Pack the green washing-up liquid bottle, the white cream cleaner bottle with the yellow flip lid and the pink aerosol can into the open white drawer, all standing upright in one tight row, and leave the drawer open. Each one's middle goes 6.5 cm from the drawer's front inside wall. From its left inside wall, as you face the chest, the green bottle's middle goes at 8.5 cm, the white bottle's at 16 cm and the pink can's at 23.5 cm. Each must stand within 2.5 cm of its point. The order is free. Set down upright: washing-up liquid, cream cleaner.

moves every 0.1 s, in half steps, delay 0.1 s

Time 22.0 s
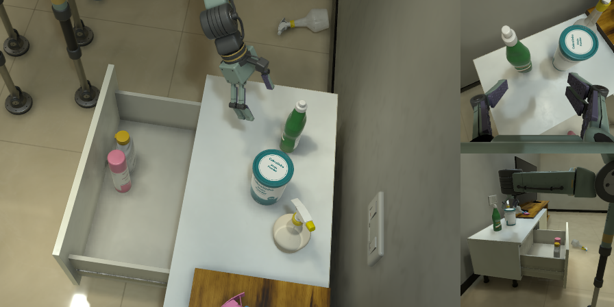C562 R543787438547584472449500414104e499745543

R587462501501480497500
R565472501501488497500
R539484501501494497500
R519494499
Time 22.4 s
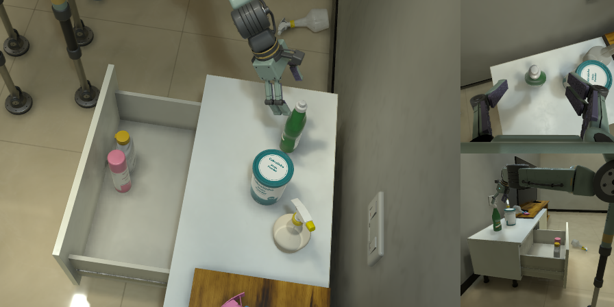C562 R559780439549584478460500408104e494741534

hold
R500500500499500498500
R500500500
R500502500
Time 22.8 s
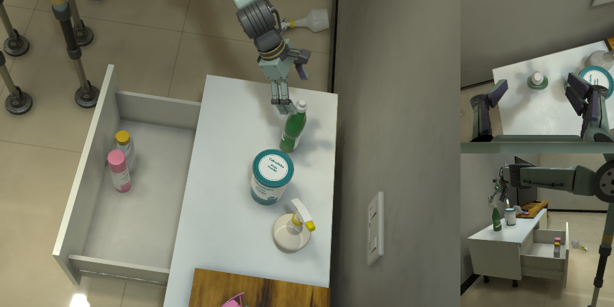C562 R561780438550584479461500408104e494741533

R504512498
R507526497
R511550495
R515572494500500500488
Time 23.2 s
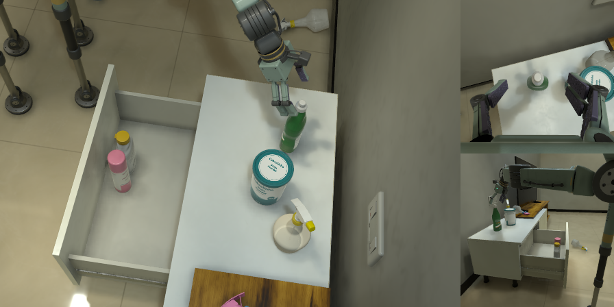C562 R562783438550584479461500408104e493743532

R518588492
R517588493
R513576495
R508558494500502500460
